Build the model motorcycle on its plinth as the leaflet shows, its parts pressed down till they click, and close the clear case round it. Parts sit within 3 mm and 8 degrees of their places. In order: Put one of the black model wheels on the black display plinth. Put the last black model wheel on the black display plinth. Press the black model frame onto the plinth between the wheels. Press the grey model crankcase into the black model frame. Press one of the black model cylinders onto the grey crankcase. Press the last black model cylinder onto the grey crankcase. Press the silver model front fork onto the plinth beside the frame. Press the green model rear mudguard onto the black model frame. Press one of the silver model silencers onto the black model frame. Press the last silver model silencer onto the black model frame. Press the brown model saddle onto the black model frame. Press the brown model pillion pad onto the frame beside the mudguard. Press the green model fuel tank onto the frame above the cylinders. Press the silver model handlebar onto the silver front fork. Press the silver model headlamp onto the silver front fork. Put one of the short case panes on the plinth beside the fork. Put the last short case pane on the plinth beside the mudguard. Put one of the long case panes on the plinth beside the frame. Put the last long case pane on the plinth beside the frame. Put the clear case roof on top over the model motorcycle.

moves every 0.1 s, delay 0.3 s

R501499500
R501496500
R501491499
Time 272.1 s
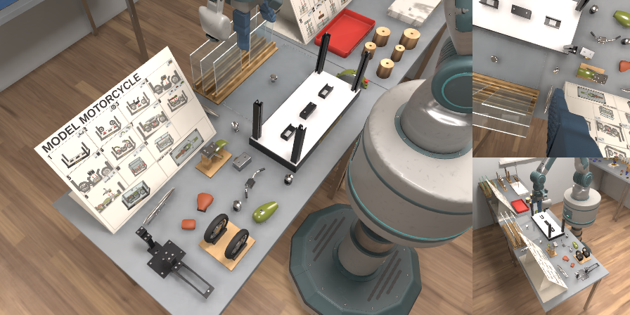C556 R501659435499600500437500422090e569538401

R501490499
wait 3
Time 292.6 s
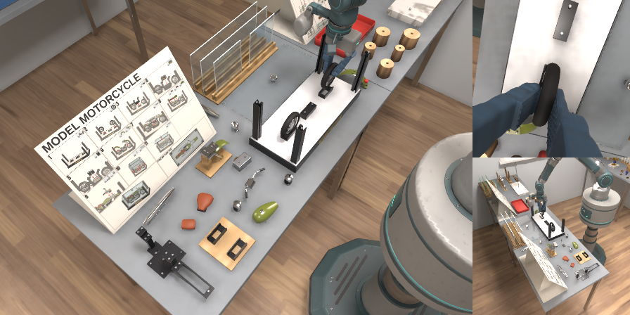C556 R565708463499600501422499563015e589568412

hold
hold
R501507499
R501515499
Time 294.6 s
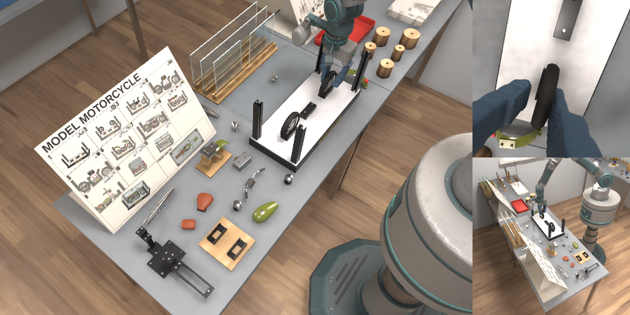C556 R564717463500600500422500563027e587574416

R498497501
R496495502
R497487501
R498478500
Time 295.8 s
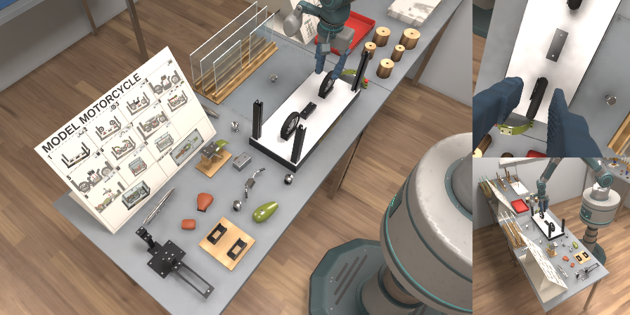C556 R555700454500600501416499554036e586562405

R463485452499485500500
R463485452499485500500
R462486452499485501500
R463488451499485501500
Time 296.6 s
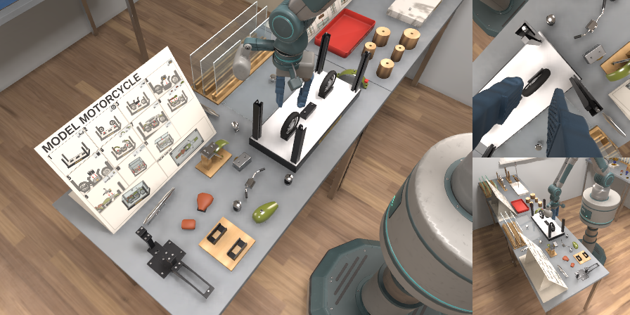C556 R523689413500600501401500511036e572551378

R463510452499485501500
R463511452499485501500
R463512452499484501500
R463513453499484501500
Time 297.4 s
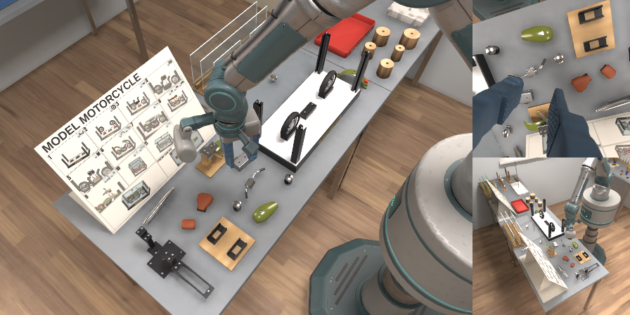C556 R490696372500600501406501465036e552559358

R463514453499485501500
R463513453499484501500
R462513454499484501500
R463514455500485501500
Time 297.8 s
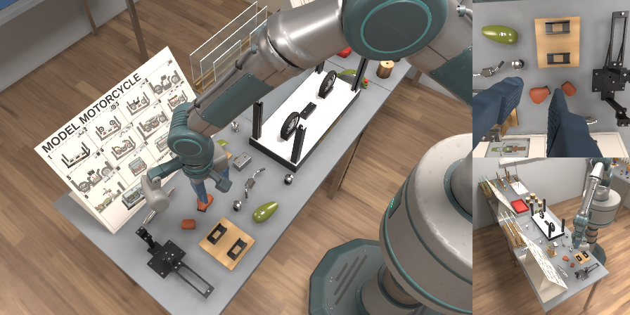C556 R474702351501600500416501445036e542569347

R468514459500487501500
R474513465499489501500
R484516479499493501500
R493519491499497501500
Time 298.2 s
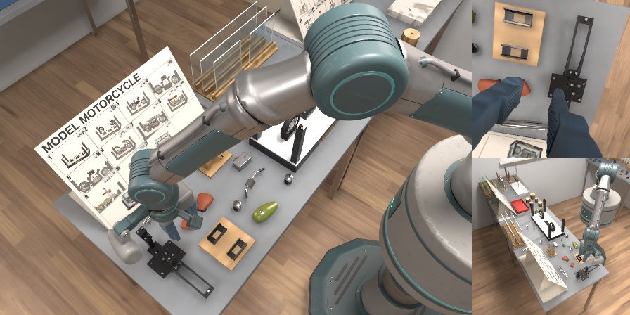C556 R458708332501600501431502428036e533583336

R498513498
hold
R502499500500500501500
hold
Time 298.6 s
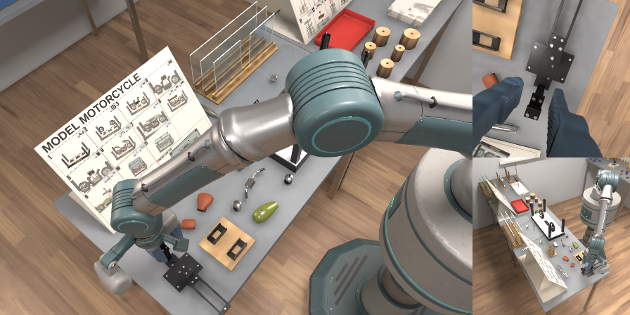C556 R451715324501600500438501422036e528594331

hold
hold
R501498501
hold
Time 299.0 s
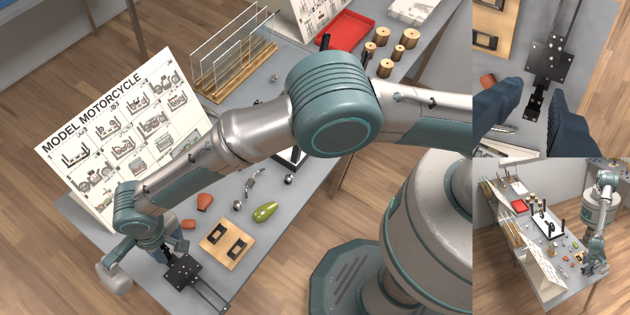C556 R451716323500600500438500422036e528595330

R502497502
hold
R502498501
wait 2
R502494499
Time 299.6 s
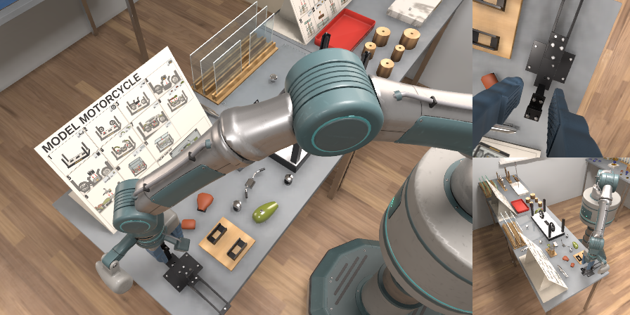C556 R451716324500600500438500422036e528595331

R505490497
R512491491500502500500
R519496484500503500500
R522499481500503500500
R520499483500503500500
R514503489500502500500
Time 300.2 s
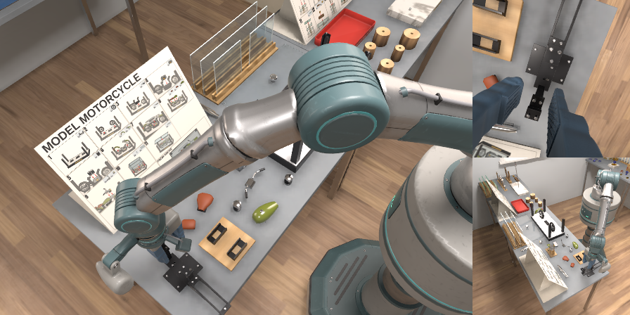C556 R453713322500600500437500423036e529591330

R507507495
R503506499
hold
hold
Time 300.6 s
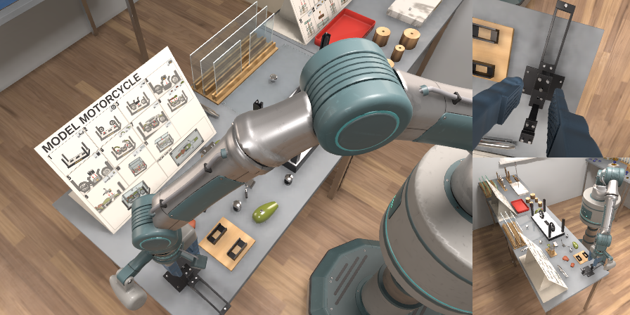C556 R461714315500600500434500425036e532587326

hold
hold
hold
R501499499
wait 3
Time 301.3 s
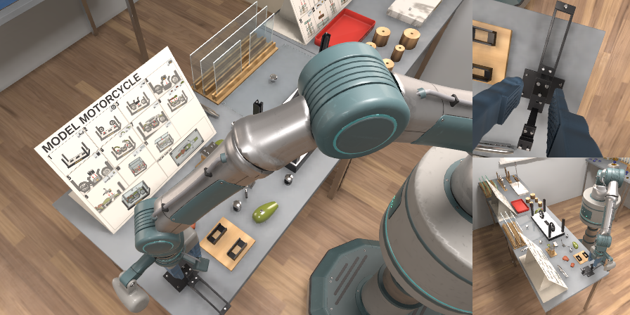C556 R461716315500600500434500425036e531588325

R502507501
R502517501
R502522500
R501519500
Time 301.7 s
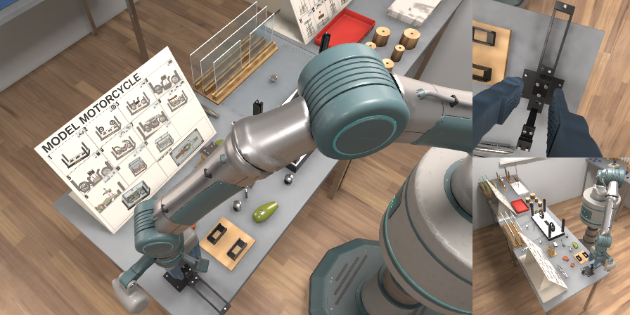C556 R461716315500600500434500425036e531588325

R503512501
R504505503
hold
R502499501
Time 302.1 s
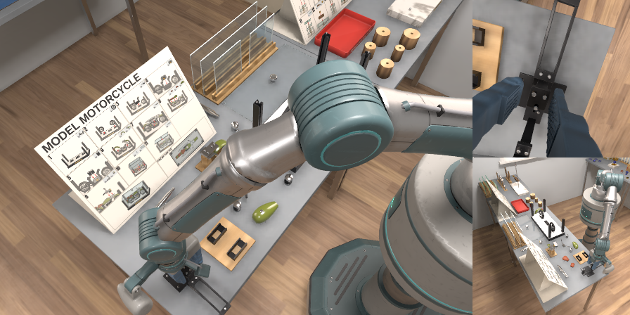C556 R461725315500600500434501425036e529594325

R501499500
R501499500500500500473
hold
hold
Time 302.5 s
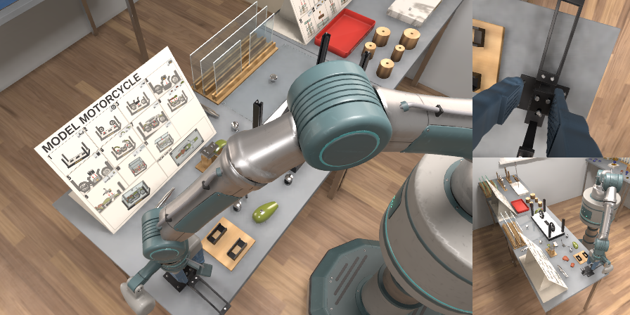C556 R462726315500600500434500425036e529595325

hold
hold
hold
hold
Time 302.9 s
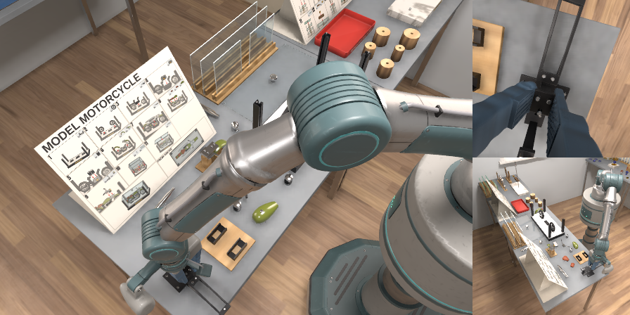C556 R462726315500600500434500425019e528595325

hold
R502486501500501500500
R504473504500502500500
R510463514500505500500
R519463526500509500500
R525466537500513500500
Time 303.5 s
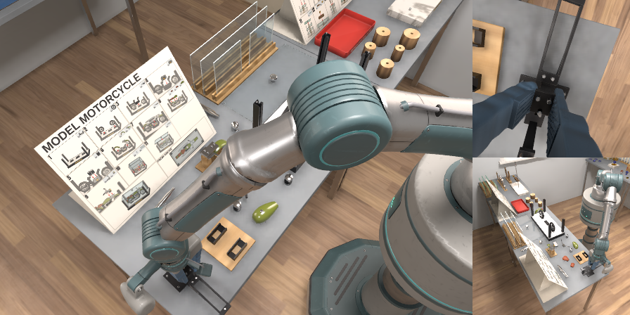C556 R462725316500600500433500426019e529593325

R529471543500515500500
R531473545500516499500
R532473545500517499500
R532473545501517499500
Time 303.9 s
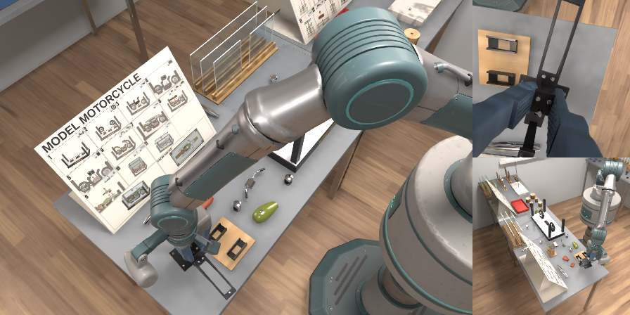C556 R469710326499600500424499434019e536578332

R531473546501516499500
R531472546501516499500
R531472546500516499500
R531472545500516500500
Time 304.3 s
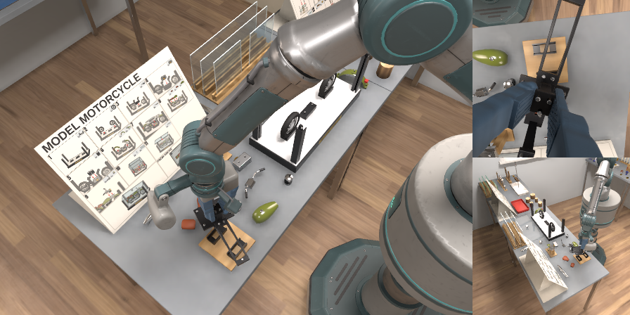C556 R482699345499600499411499455019e546564343

R531473545501516500500
R531473546501517499500
R531473546501517499500
R532476547501517499500
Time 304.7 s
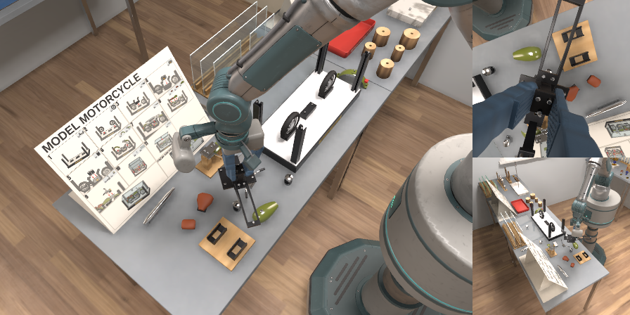C556 R495688365499600499403499478019e558553353

R533480548501517499500
R533486550500517499500
R533491551500518499500
R534497550501518499500
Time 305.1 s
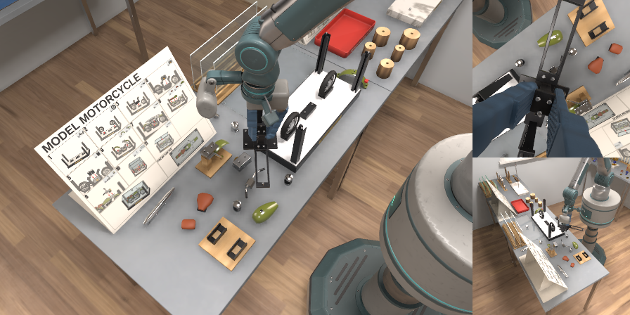C556 R508678384499600499400499503019e571546360

R534503550501518500500
R533509549501517500500
R533515548501517499500
R531522546501517499500
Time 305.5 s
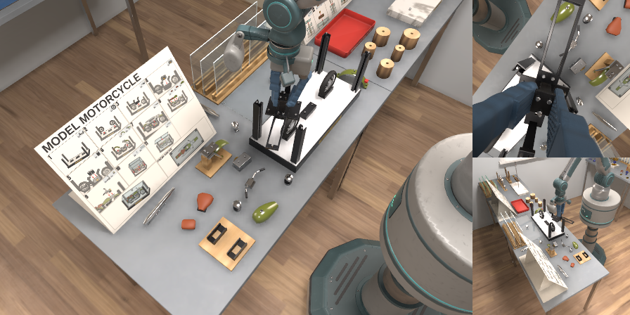C556 R522674406499600499404500529019e579544369

R528528543501515499500
R522535533501512499500
R515540522502508500500
R508536511502504500500
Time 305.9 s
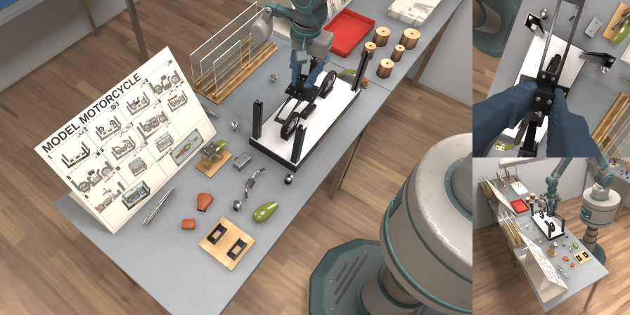C556 R536680426499600499415500552019e582547381

R503527504
R500514500
R500504499
hold
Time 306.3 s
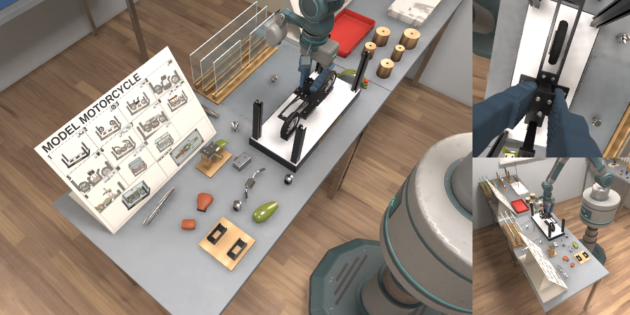C556 R543696437499600499422500563019e579556393

hold
hold
hold
R500499499
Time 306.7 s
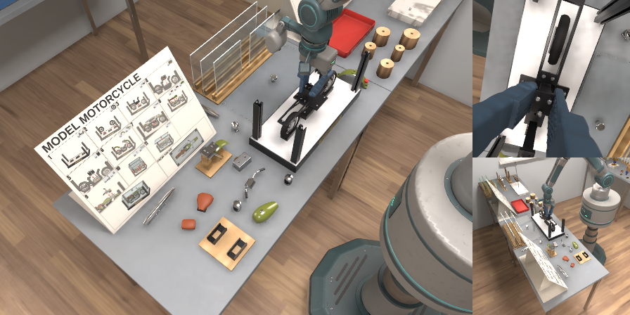C556 R543700437499600500422499563019e578558395

R499500498
hold
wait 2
R500509499
R499520499501500500500
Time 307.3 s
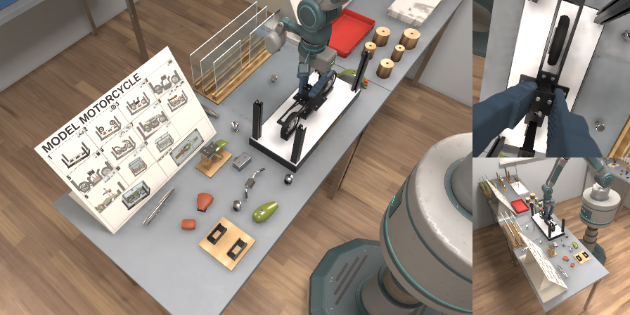C556 R542701437499600500422500563019e577558395

R499525499
R500521499
R501515499
R501510499
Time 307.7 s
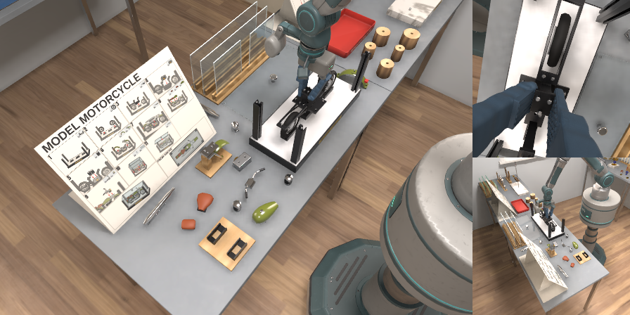C556 R542705437499600500422499563019e575561397

R501508498
R501507499
R501504499
R501503499
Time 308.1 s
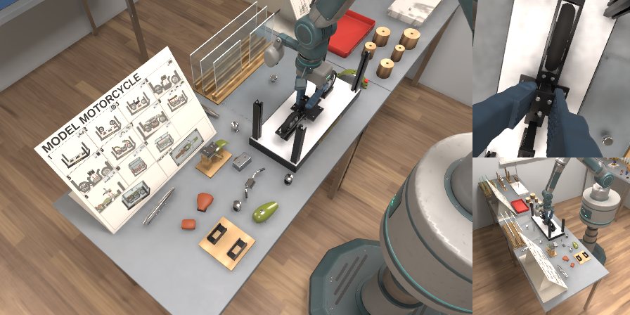C556 R542713437499600501422499563019e573566400

hold
hold
R501501499
R501500499
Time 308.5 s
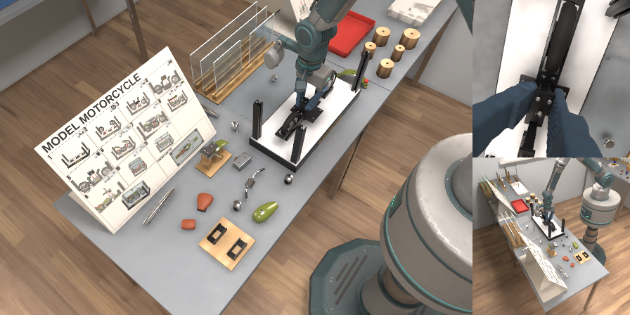C556 R542714437499600501422499563019e572567401

R501499499
R501498499
hold
hold
R501497499
hold
hold
R501498499
R501499499500500500514
R501499499500500500512
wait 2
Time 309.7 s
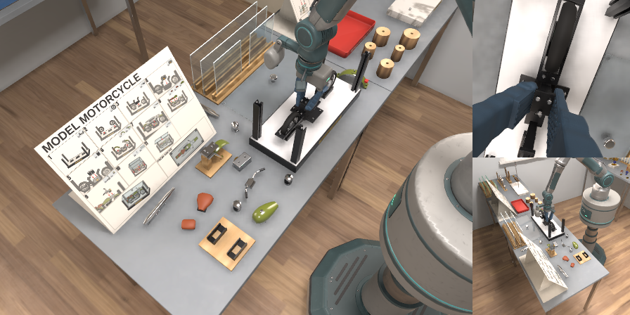C556 R542714437499600501422499563019e572567401

R501499499
R499499501
R497498502
R497490502
R499479500
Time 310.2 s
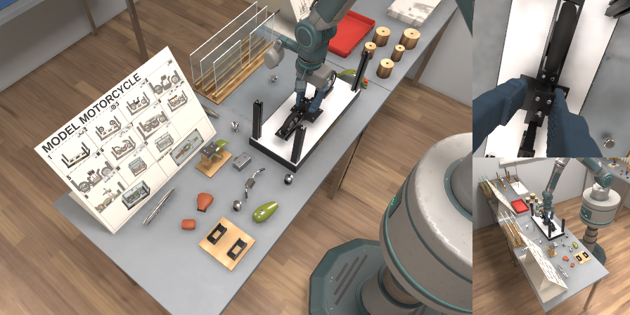C556 R542714437499600501422499563031e572567401

R499467498500499500500
R498461497500497500521
R492467491500489500500
R485477485500480500500
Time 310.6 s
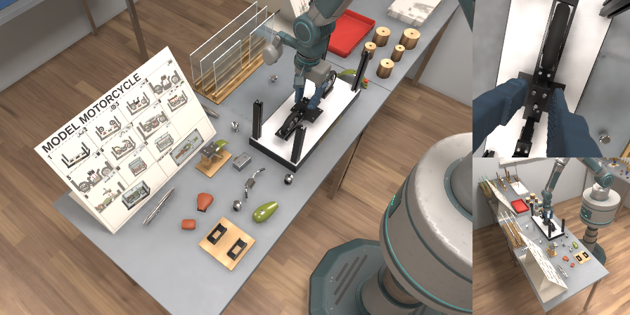C556 R541710438499600501422499563031e573565399

R476482478500470500500
R471480473500463500500
R469478469499460499500
R468477469499459500500
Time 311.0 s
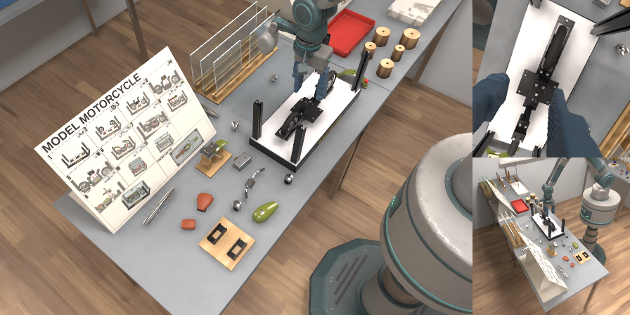C556 R538697434499600501413499550052e576557391

R468481469499458500500
R468485470499459500500
R469490469499459500500
R469495470499459501500
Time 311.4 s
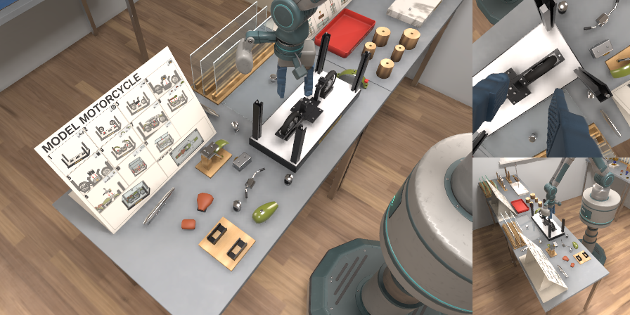C556 R524688422500600500400500494052e573553382

R469501470499459501500
R469507470500459500500
R471514471500462500500
R475522475499466500500
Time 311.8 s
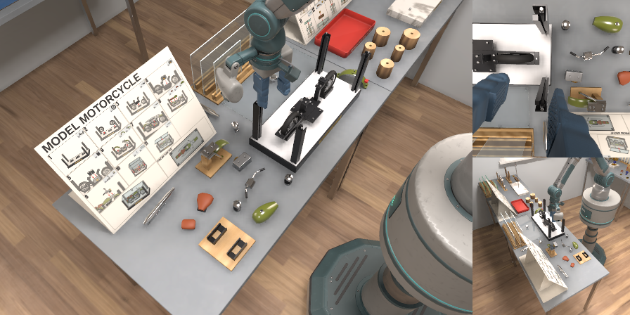C556 R510684409500600500423500436052e568552374

R483534483499476501500
R490544490499485501500
R497549495500493501500
R500547498500498501500
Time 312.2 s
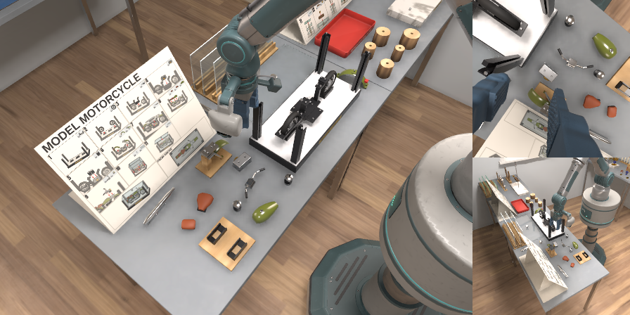C556 R498690397501600500470500405052e558558369

R502539499
R502529500
R502515500
hold
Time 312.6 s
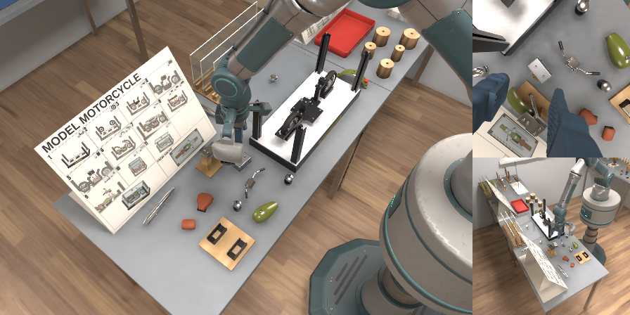C556 R494710394501600500484500401052e547571372

hold
hold
hold
R502499501
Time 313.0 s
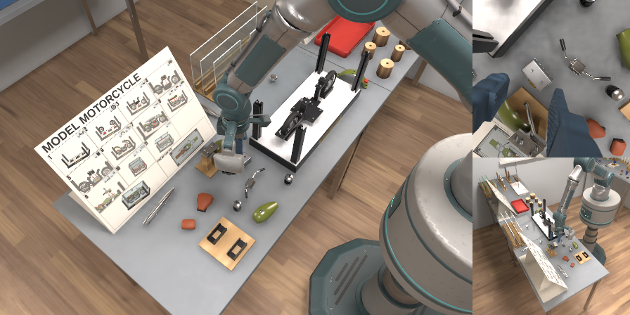C556 R494719394500600500483500401052e544576373

hold
hold
R501498500
hold
hold
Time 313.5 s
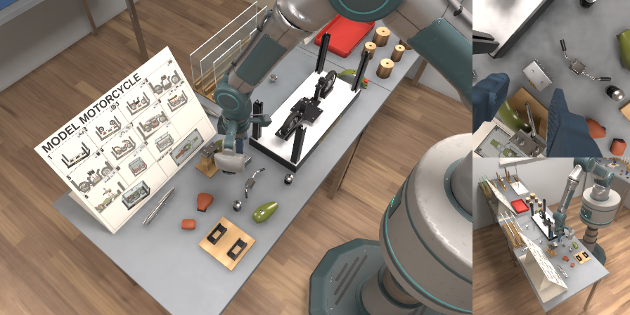C556 R495719394500600500483500401052e544576373

R501486500
R501472501500501500500
R502460501500506500500
R502457502500512500493
R500464503500519500500
